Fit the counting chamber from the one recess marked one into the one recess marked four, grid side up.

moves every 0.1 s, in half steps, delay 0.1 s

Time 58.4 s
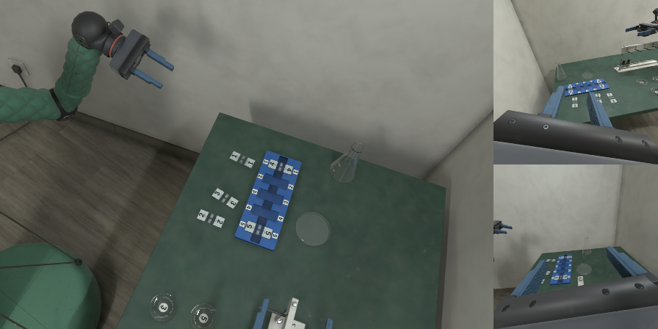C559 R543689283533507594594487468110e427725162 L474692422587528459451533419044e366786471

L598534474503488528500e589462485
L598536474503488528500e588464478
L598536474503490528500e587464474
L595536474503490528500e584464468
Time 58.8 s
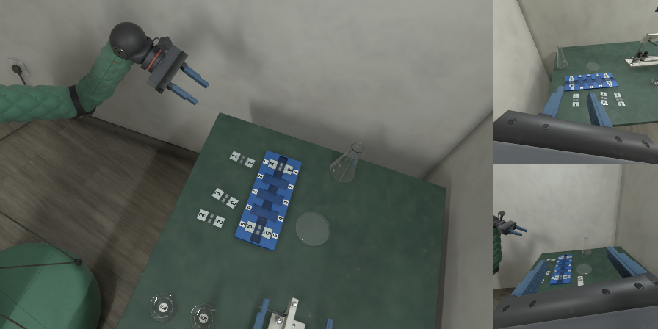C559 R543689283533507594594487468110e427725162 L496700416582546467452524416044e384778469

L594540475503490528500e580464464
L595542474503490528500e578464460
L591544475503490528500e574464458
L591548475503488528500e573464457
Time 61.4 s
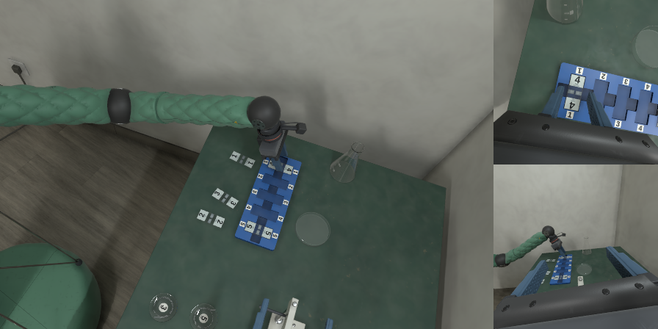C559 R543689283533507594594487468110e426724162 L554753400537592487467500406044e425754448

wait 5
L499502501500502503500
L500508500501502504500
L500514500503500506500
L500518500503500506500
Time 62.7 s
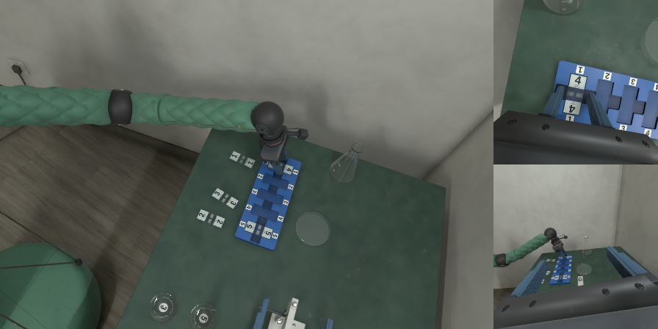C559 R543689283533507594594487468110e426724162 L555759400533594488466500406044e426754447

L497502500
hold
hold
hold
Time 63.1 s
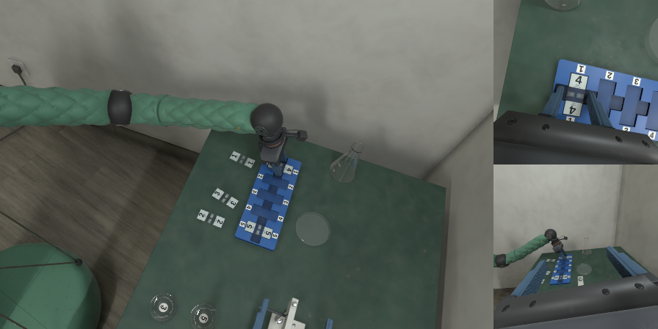C559 R543689283533507594594487468110e426724162 L555760400533594488466500406044e426754447

L499498501499500501481
hold
hold
hold
hold
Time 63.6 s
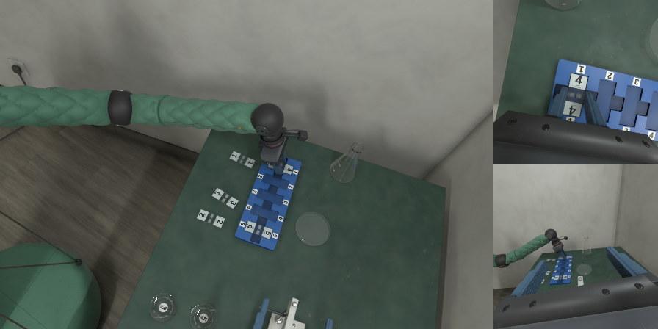C559 R543689283533507594594487468110e426724162 L555760400533594488466500406031e426754447

hold
L496492501499500499492
L497488500
L497482500
L497476500
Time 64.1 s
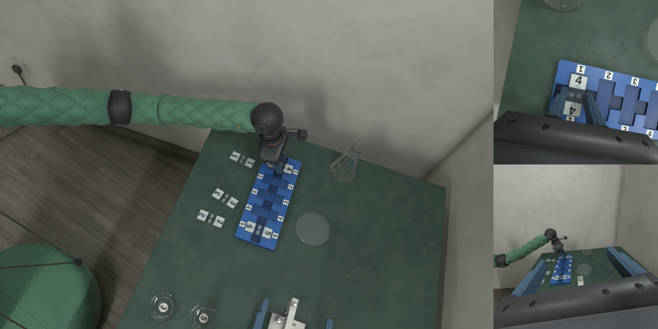C559 R543689283533507594594487468110e426724162 L555759400533593487466499406031e426754447

L493472490
L488470470e514496478
L478474446501500499500e514506469
L471480425500500497500e510514465
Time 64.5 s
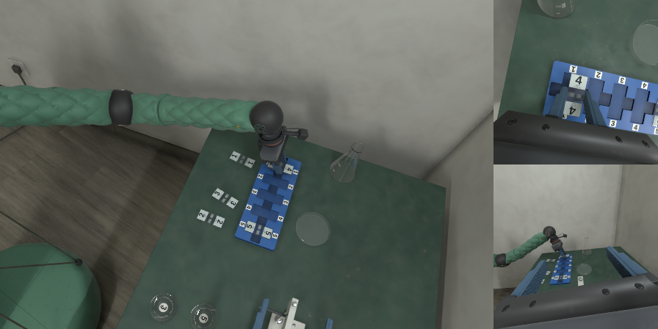C559 R543689283533507594594487468110e426724162 L553754395533593487466499406031e427753446

L465488411499500496500e509518460
L464494404e510504470
L465502411e513492485
L467506420
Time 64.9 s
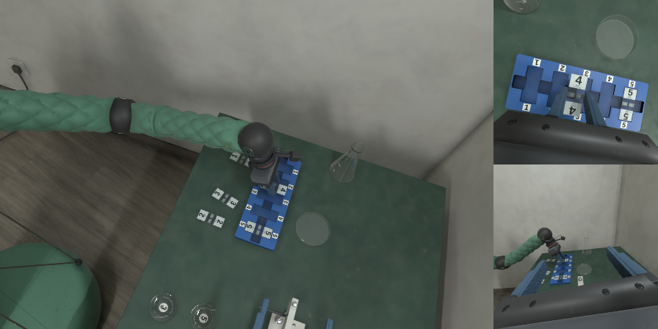C559 R543689283533507594594487468110e426724162 L547752378535593487466500406031e428756441

L471510433
L481510452
L486512469
L490512484
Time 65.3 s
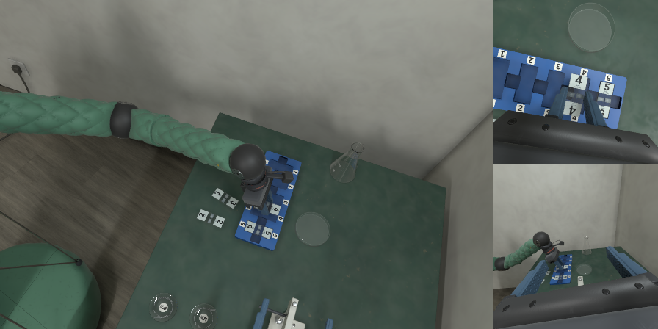C559 R543689283533507594594487468110e426724162 L542755364535593487466500406031e429757437

L494506494
hold
hold
hold
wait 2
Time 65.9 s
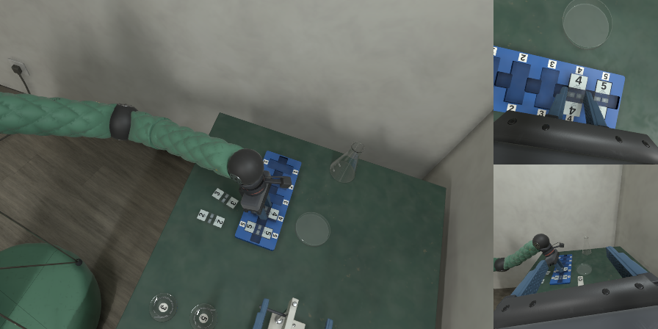C559 R543689283533507594594487468110e426724162 L541757361535593487466500406031e429758436

hold
L499498501501500501500
L497502503501500504500
L497506503501500504500
L497506500
L497506500
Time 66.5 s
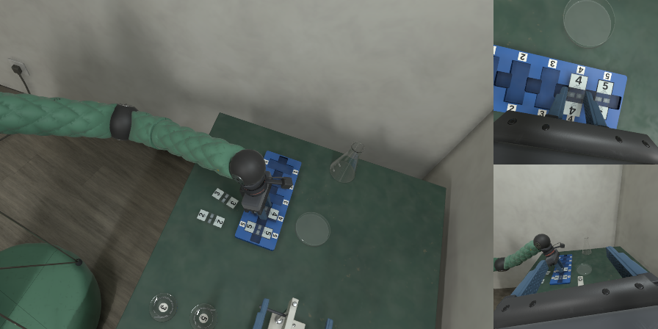C559 R543689283533507594594487468110e426724162 L541758361533594488466500406031e429758436

L497506500
L497504500
L497504500
hold
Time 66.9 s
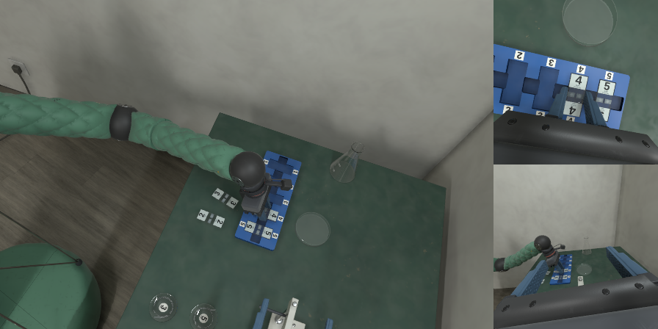C559 R543689283533507594594487468110e426724162 L541760361533594488466500406031e429758436

hold
hold
L499498501500500500513
hold
hold
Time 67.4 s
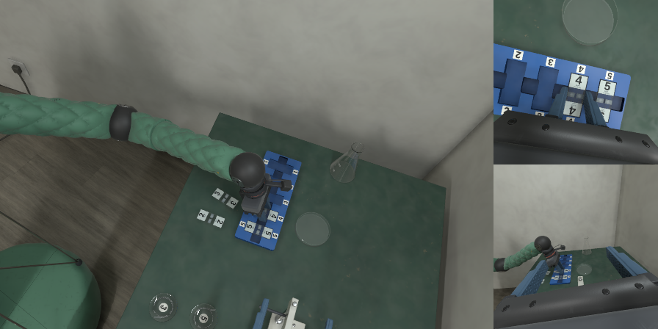C559 R543689283533507594594487468110e426724162 L541760361533594488466500406031e429759436

hold
L497492503
L497484503
L496470501
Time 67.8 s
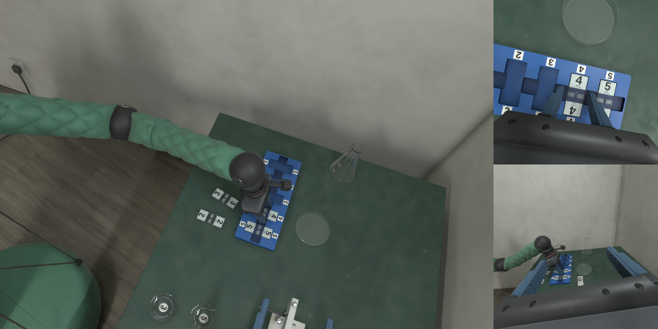C559 R543689283533507594594487468110e426724162 L541760361533594488466500406044e429758436

L493458501e517464511
L487444504e520452523
L480430511
L472430511
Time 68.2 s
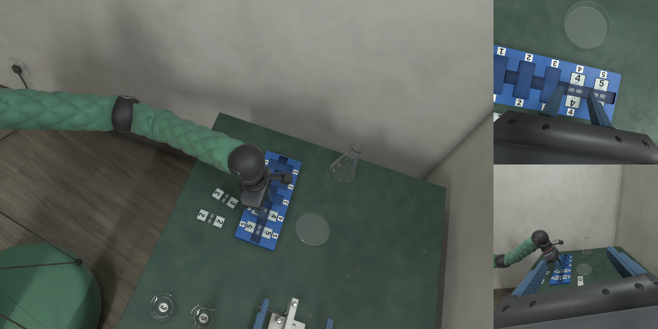C559 R543689283533507594594487468110e426724162 L539750362533594488466500406044e431752439

L465432512e510460527
L466448514e505456537
L470460512e503472523
L480478508e500490508
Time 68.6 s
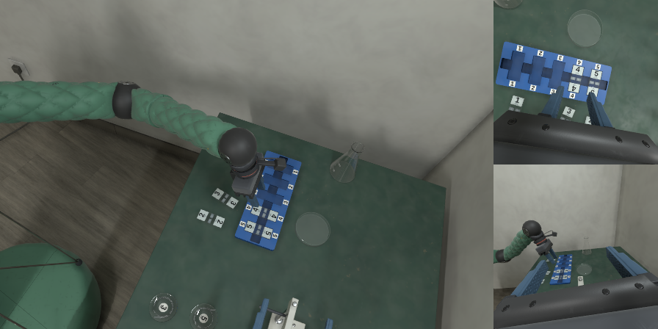C559 R543689283533507594594487468110e426724162 L533738364533594488466500406044e432744447

L491490503e503498497
hold
L497496500
hold
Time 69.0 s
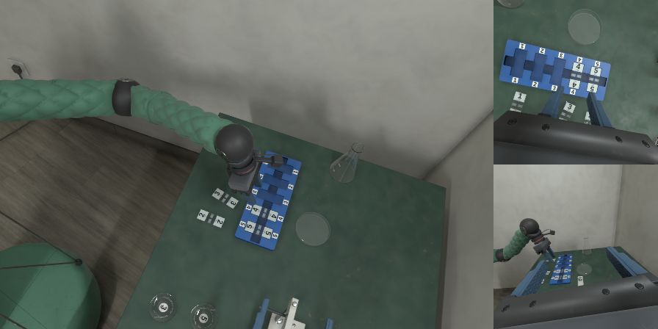C559 R543690283533507594594487468110e426724162 L531737365533594488466500406044e432743448

hold
hold
hold
hold
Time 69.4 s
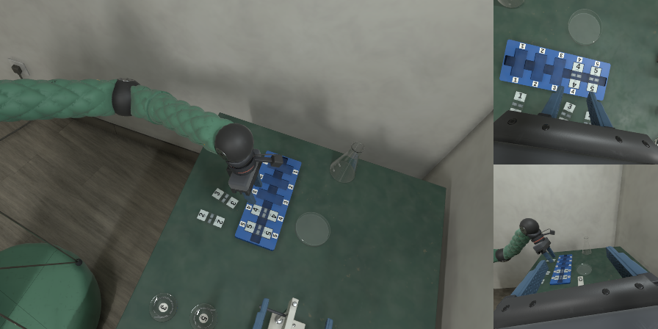C559 R543689283533507594594487468110e427724162 L531736365533594488466500406044e432743448

hold
hold
hold
hold
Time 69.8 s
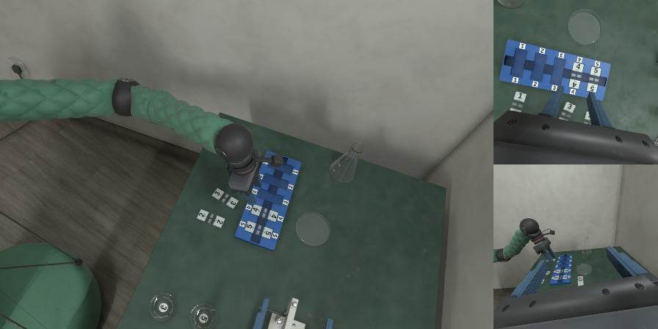C559 R543689283533507594594487468110e426724162 L531736365533594488466500406044e432743448

done
